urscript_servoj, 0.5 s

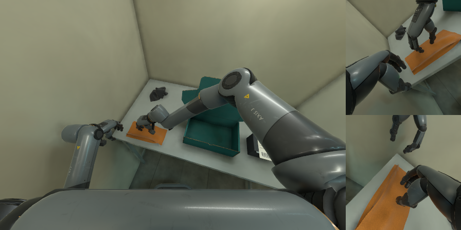R joints 87 15 -123 83 28 -8 74, 471 173 41, 0 0 -100, 30 96 0, 36, tips 17 20 124, 26 73 124, 6 73 125, -15 74 121. L joints -22 18 4 129 30 -71 -14, 417 318 91, 0 -1 -100, -96 29 -1, 44, tips 17 -17 123, 26 -77 125, 6 -77 124, -15 -77 121. Torso joints 759. Base. Head 0 54. Camera 123 0 684, 58 0 -81, 0 -100 0
servoj([1.5165, 0.2534, -2.1421, 1.4461, 0.4956, -0.1425, 1.2874]) # right
rq_move(159) # right
set_thumb([0.017, 0.020, 0.124]) # right
set_index([0.026, 0.073, 0.124]) # right
set_middle([0.006, 0.073, 0.125]) # right
set_ring([-0.015, 0.074, 0.121]) # right
servoj([-0.3850, 0.3127, 0.0698, 2.2595, 0.5161, -1.2426, -0.2421]) # left
rq_move(139) # left
set_thumb([0.017, -0.017, 0.123]) # left
set_index([0.026, -0.077, 0.125]) # left
set_middle([0.006, -0.077, 0.124]) # left
set_ring([-0.015, -0.077, 0.121]) # left
set_torso([0.759])
set_base([0.000, 0.000, 0.0000])
set_head([0.0013, 0.9487])

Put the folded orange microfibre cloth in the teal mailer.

servoj([1.4454, 0.2395, -2.1308, 1.4028, 0.4644, -0.1521, 1.2648]) # right
rq_move(158) # right
set_index([0.026, 0.074, 0.124]) # right
set_thumb([0.017, -0.016, 0.123]) # left
